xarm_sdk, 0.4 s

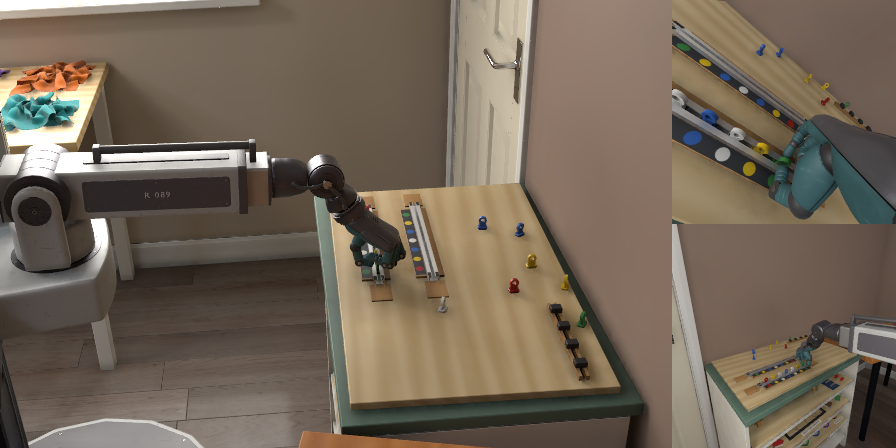R 635 -108 809, -9 2 -100, 93 -34 -9, 1, tips 17 33 104, 19 63 105, 6 35 82, -8 31 76, -18 32 68. Base. Camera 150 -1560 1793, 23 84 -50, 96 -29 -3
arm.set_servo_cartesian([634.7, -107.7, 808.7, -174.9, 0.6, 69.8])
arm.set_gripper_position(5)
arm.move_thumb(17.3, 33.5, 103.9)
arm.move_index(18.6, 63.0, 105.0)
arm.move_middle(6.4, 35.0, 81.6)
arm.move_ring(-8.4, 31.2, 76.3)
arm.move_little(-17.9, 31.8, 67.9)
base.move(0.0, 0.0, 0.0)

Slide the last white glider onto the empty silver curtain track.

arm.set_servo_cartesian([639.7, -120.1, 833.0, -175.1, 0.6, 67.9])
arm.set_gripper_position(8)
arm.move_thumb(17.4, 33.1, 103.4)
arm.move_middle(6.4, 36.3, 85.6)
arm.move_ring(-8.4, 31.2, 77.9)
arm.move_little(-17.7, 32.8, 69.5)
